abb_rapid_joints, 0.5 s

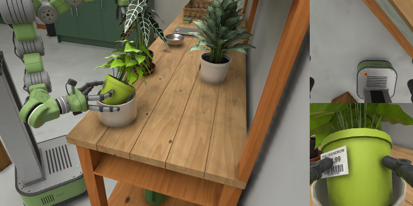R joints 94 -12 41 77 141 -134 65, 301 -529 140, 98 19 -6, 19 -98 0, 62, tips 18 -44 148, 18 34 148, -18 98 133, -18 -101 131. L joints -1 46 58 9 119 149 -150, 652 190 194, 0 0 -100, 0 -100 0, 126, tips 18 74 147, 18 -74 147, -18 -74 147, -18 74 147. Torso joints 692. Camera 118 -1273 610, 38 73 -57, 89 -46 2
T_ROB_R: MoveAbsJ [94.0,-12.1,40.9,77.5,140.7,-133.6,65.4], vmax, fine, tool0;
T_ROB_R: g_MoveTo 62.3;
T_ROB_R: Set_thumb [18.1,-44.0,147.9];
T_ROB_R: Set_index [18.4,34.3,147.9];
T_ROB_R: Set_middle [-18.4,97.6,132.9];
T_ROB_R: Set_ring [-18.4,-100.9,130.5];
T_ROB_L: MoveAbsJ [-0.7,46.4,58.1,8.8,118.9,149.2,-150.4], vmax, fine, tool0;
T_ROB_L: g_MoveTo 126.1;
T_ROB_L: Set_thumb [18.4,74.0,146.6];
T_ROB_L: Set_index [18.4,-74.1,146.5];
T_ROB_L: Set_middle [-18.4,-74.1,146.5];
T_ROB_L: Set_ring [-18.4,74.1,146.5];
Set_torso [692.1];

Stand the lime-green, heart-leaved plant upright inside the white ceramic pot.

T_ROB_R: MoveAbsJ [94.8,-11.4,39.1,75.4,140.7,-134.9,63.1], vmax, fine, tool0;
T_ROB_R: g_MoveTo 49.4;
T_ROB_R: Set_thumb [18.0,-42.4,147.9];
T_ROB_R: Set_index [18.4,33.6,147.9];
T_ROB_R: Set_middle [-18.4,102.5,128.9];
T_ROB_R: Set_ring [-18.4,-102.5,129.1];
T_ROB_L: MoveAbsJ [-0.7,46.6,57.8,8.8,118.9,149.1,-150.3], vmax, fine, tool0;
